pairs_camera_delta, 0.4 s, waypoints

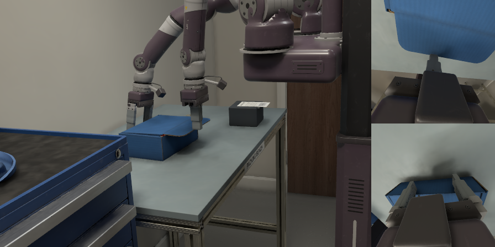R -164 8 1622, -10 98 19, 45 -13 88, 94. L 37 6 1463, 7 96 26, 45 -26 85, 0. Base. Camera 1266, -6 -96 -26

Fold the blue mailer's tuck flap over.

R: position x=+6 y=-2 z=+6 rotation rx=-2.9 ry=+1.9 rz=-4.7 | L: position x=+8 y=+42 z=+16 rotation rx=+0.2 ry=+0.0 rz=-0.1 | base forward=+0 left=+0 turn_left=+0.0
